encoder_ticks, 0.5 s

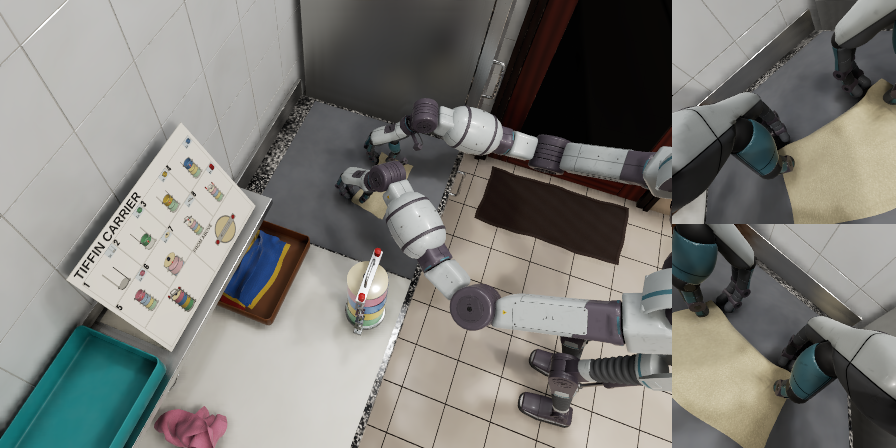R joints 73 23 -27 75 32 -73 9, 936 -224 20, 0 1 -100, 99 17 0, 27, tips 21 35 153, 30 82 155, 6 83 154. L joints 87 9 -52 63 30 -69 31, 957 -43 21, 0 0 -100, -98 18 0, 27, tips 21 -35 153, 30 -82 155, 6 -82 154. Torso joints 444. Base. Camera 616 904 1519, 21 -47 -86, -91 -40 0
2882,2311,1736,2897,2417,1221,2151,27,21,35,153,30,82,155,6,83,154,3033,2148,1452,2759,2392,1268,2401,27,21,-35,153,30,-82,155,6,-82,154,444,0,0,2048

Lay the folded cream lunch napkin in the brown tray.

2879,2312,1735,2899,2416,1223,2152,17,21,40,153,30,77,155,6,78,154,3032,2148,1450,2759,2391,1265,2401,17,21,-40,153,30,-77,155,6,-77,154,444,0,0,2048
